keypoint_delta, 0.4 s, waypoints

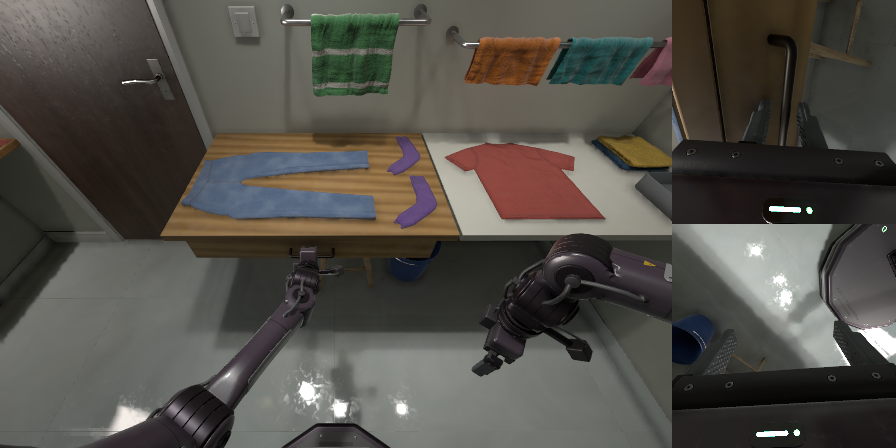R 317 597 196, 0 100 0, -58 0 -82, 110. L -79 737 522, 1 57 82, 0 82 -57, 30. Base. Head 0 48. Camera 1428, 0 74 67, 100 0 0

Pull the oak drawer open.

R500500500 L500504505499486510499515490
